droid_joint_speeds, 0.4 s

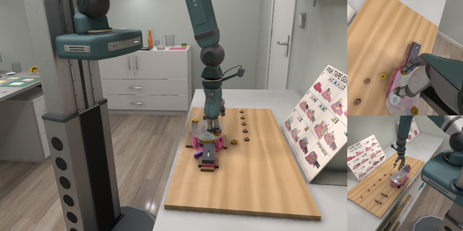R joints -1 55 109 15 95, 511 44 116, 5 60 -80, -5 -80 -60, 53, tips 15 13 124, 24 80 125, 6 81 125. Torso joints 836. Base. Camera 771 -843 493, -41 84 -36, 90 43 -3

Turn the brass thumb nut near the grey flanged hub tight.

[-0.10, -0.01, 0.02, -0.02, 2.32, 0.37, 0.000, 0.000, 0.000, 0.000, 0.000, 0.000, 0.003, 0.001, 0.002, 0.000, 0.000, 0.000, 0.000]
